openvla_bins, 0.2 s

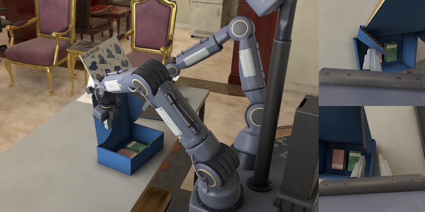R -55 2 1747, -49 73 49, 37 -34 87, 30. L -204 78 1593, -6 70 71, 65 -51 57, 0. Base. Camera 945, 2 -90 -44

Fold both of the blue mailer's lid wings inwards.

133 134 120 143 136 146 70 126 138 105 128 143 135 0 128 128 128
